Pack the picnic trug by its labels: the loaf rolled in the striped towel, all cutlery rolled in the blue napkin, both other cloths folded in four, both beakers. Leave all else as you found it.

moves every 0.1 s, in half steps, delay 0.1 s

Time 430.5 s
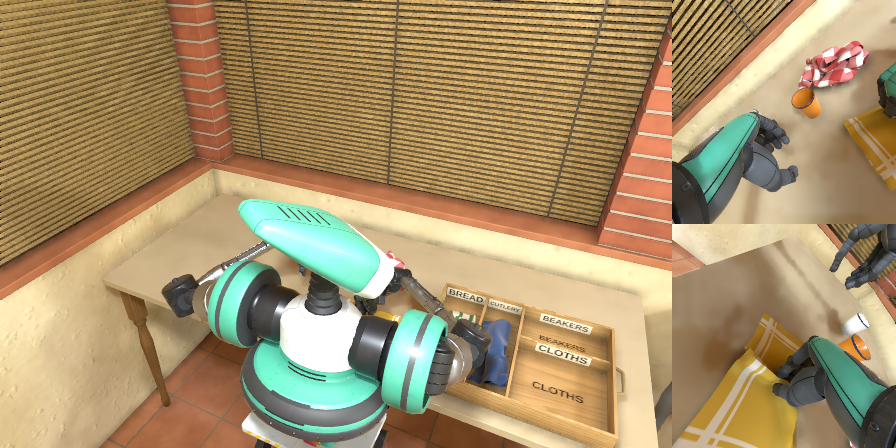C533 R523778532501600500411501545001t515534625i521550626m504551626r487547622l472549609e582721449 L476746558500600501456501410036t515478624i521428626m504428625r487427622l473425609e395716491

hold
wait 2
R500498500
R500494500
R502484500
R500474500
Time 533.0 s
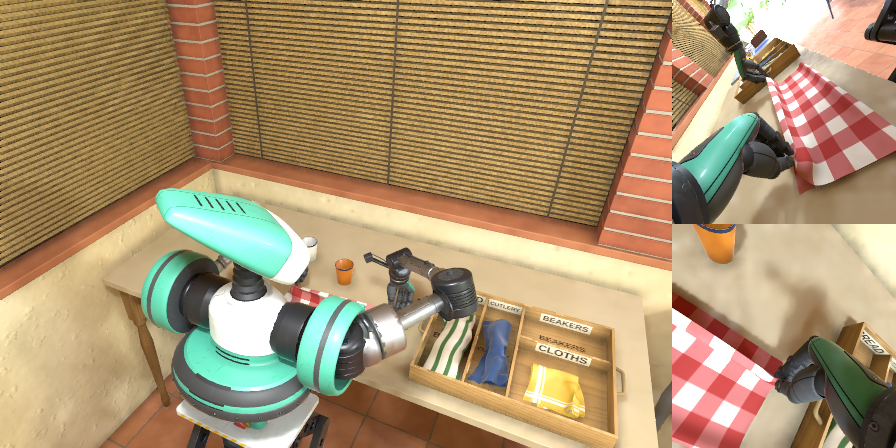C533 R544765523481590460539544581000t513538625i521549625m504550626r487547622l472549609e567677446 L465765562512599494411513544000t512463625i521451625m504452625r487453621l472451610e390729514

R503518507e494504511 L503518507504500503500
R503512505 L503516507
R503510505 L501510504502500502500
hold
L500500500
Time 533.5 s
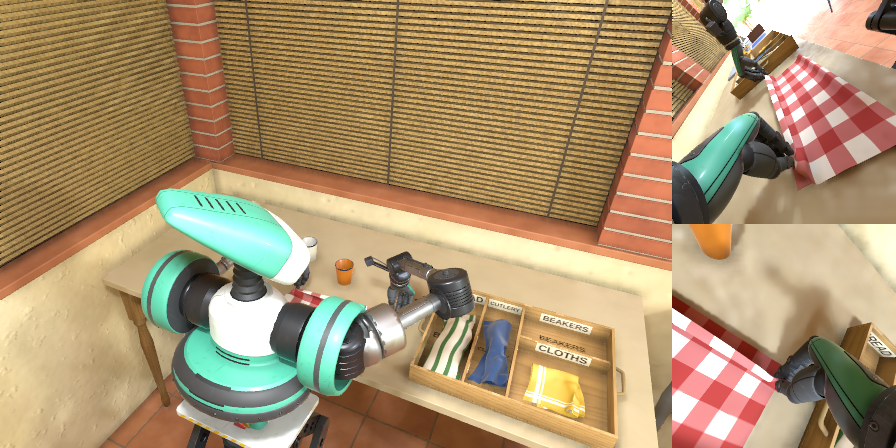C533 R545769525481590460539544581000t513538625i521549625m504550626r487547622l472549609e566679449 L466769564510599495411511544000t512463625i521451625m504452625r487453621l472451610e392730514

hold
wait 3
R499494496 L499494496
R495488493498500502500 L497488491
R494482489496500501500 L496482489498500498500
R492480487496500501500 L494478485
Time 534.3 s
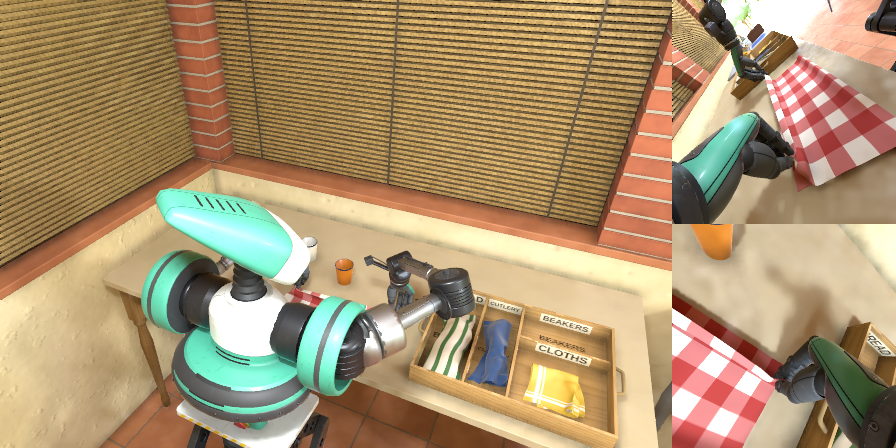C533 R544767524480589459539545580000t513538625i521549625m504550626r487547622l472549609e567678448 L465767562510599495411511544000t512463625i521451625m504452625r487453621l472451610e391730514

R490476486496500501500 L495476483498500498500
R488474486495500503500 L495474481498500498500
R488470486495502503500 L493472481499500496500
R488472484493502503500 L493472481497500495500
R488472484493500503500 L493472481
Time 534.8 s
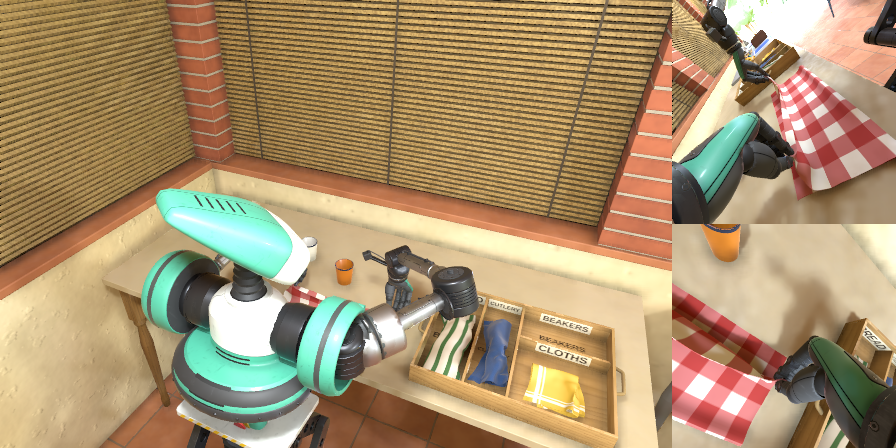C533 R542761520478587457539549578000t513538625i521549625m504550626r487547622l472549609e568676446 L464761558513599494411514543000t512463625i521451625m504452625r487453621l472451610e387730512

R488472484493500503500 L493472481498500498500
R489472482e501480492 L493472481499500496500
R489474482496500501500 L493472479497500495500
R487474480 L491474478
R487476478 L489478478498500498500
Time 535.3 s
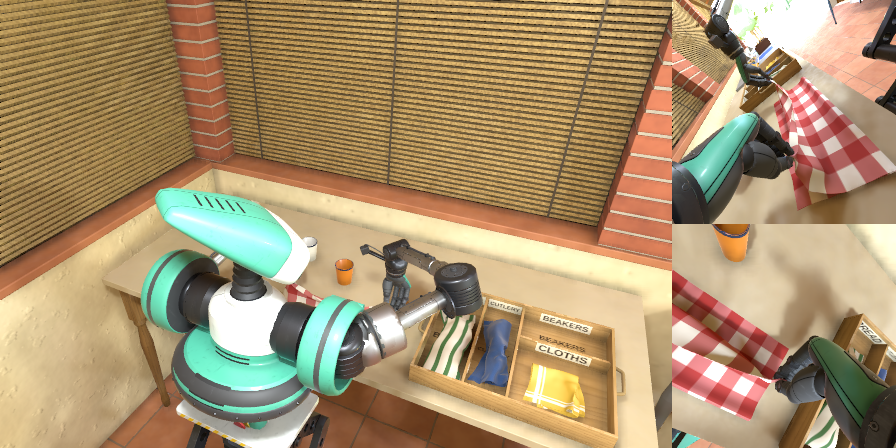C533 R538754515477585453538553576000t513538625i521549625m504550626r487547622l472549609e569672443 L462753552516598492412518543000t512463625i521451625m504452625r487453621l472451610e382730510

R489474478 L489476478499500496500
R489476478502500500500 L490476476
R487476478 L490476476496502497500
R488476476 L489476478496502497500
R488476476500500498500 L489476478497500495500
